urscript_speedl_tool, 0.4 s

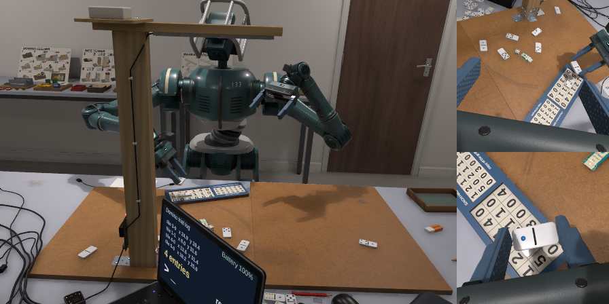R -153 552 1178, 63 76 -15, -23 0 -97, 50. L 138 312 1209, -59 55 -60, -73 -4 68, 110. Base. Camera 646, 1 36 93, 100 -3 0

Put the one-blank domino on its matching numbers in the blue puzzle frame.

speedl(in_tool([0.033, -0.036, 0.031, 0.30, 0.00, -0.36]), a=5) # right
rq_move(149) # right
speedl(in_tool([0.000, 0.000, 0.000, 0.00, 0.00, 0.00]), a=5) # left
rq_move(0) # left
set_base([0.000, 0.000, 0.000])
